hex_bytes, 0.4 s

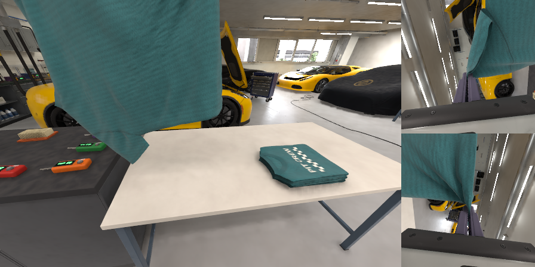R 52 -263 388, -6 9 99, -1 -100 8, 4. L -470 -288 451, -14 9 99, 1 100 -9, 3. Base. Head 7 29. Camera 539, 0 48 88, 100 0 0

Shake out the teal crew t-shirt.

800800800800800800FD5800800800800800800FFF800800800800800
